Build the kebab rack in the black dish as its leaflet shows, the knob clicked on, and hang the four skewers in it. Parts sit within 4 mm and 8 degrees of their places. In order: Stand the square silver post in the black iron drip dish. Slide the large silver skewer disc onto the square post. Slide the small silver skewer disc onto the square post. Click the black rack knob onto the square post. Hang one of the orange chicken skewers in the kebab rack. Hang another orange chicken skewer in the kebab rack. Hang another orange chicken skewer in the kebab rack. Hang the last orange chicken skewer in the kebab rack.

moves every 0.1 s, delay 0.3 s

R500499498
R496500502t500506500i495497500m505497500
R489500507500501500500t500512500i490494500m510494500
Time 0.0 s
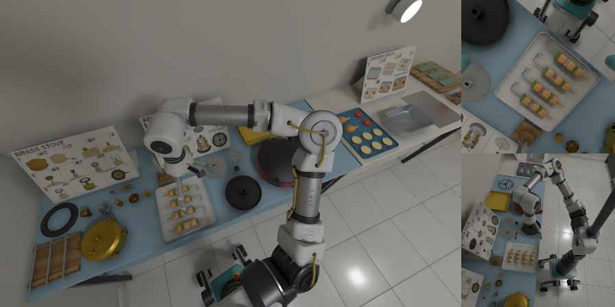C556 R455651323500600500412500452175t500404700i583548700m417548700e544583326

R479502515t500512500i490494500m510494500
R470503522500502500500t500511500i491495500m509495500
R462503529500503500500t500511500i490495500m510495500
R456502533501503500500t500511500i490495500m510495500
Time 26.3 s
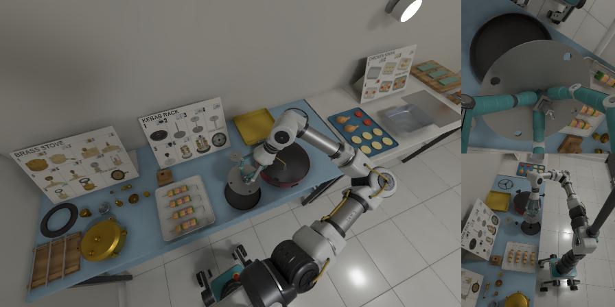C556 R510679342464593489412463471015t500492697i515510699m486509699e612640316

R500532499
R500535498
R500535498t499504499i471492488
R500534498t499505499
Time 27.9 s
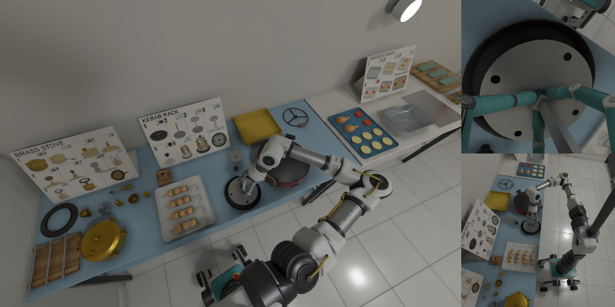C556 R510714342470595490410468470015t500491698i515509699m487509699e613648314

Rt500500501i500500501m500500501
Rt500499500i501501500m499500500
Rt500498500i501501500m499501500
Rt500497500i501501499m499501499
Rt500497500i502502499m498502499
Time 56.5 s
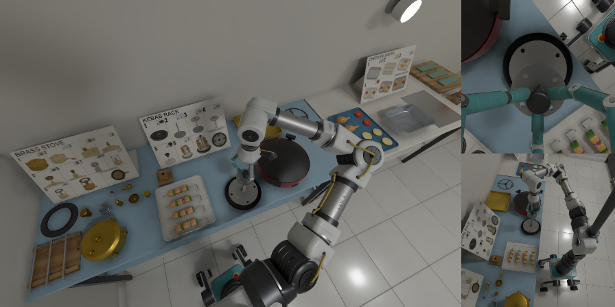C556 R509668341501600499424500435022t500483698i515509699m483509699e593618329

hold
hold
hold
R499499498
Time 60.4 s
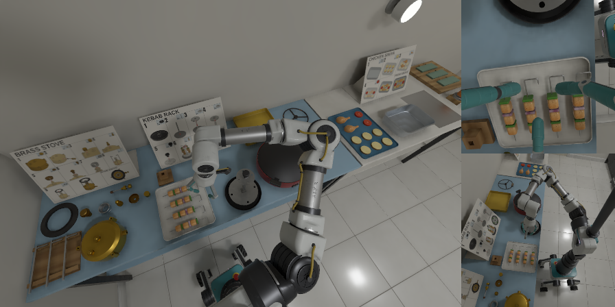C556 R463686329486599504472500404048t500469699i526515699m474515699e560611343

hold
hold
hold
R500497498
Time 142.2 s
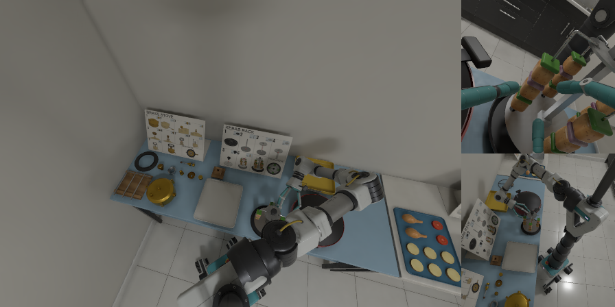C556 R562746322455540420412493547052t500467700i528516699m472516699e613653316

R531466508
R527465513
R520470514
R514477510
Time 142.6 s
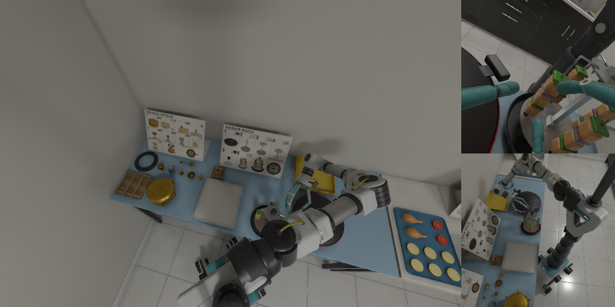C556 R573739322454540420412493547052t500467700i528516699m472516699e615651311

R510482507
R510484506
R509485507
R509486507
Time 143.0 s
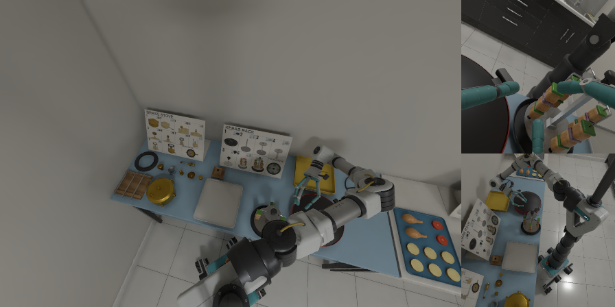C556 R582728327454539420412493547052t500467700i528516699m472516699e616649309

R508486506
R505489504e491483516
Re493489513
hold
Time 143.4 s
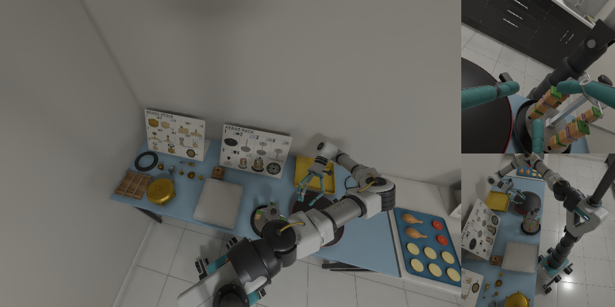C556 R585723330454539420412493547052t500467700i528516699m472516699e615646310

hold
hold
hold
hold
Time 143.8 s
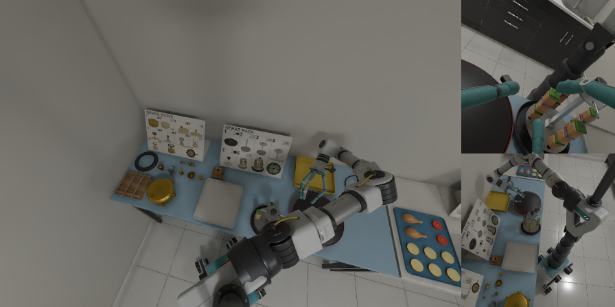C556 R586721331454539420412493547052t500467700i528516699m472516699e614642312

hold
hold
hold
hold
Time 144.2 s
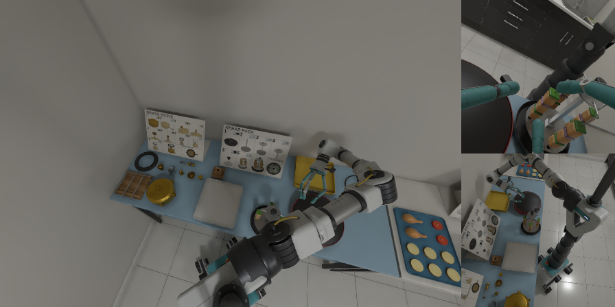C556 R586721331454539420412493547052t500467700i528516699m472516699e614642312

hold
hold
hold
hold
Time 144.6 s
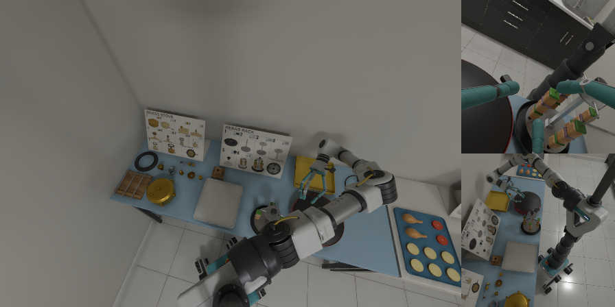C556 R586721331454539420412493547052t500467700i528516699m472516699e614642312

done
